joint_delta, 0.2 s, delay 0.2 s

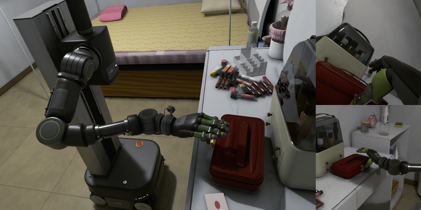R joints 164 117 2 118 -38 38 -75, 563 -312 92, 84 -12 -53, 50 -24 83, 83, tips 16 -3 113, 25 100 110, 7 102 114, -11 102 110, -29 98 91. Torso joints 623. Camera 571 -795 586, -26 75 -61, 96 22 -14

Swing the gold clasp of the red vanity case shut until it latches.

R525493484491512501495500t501502501r500500500
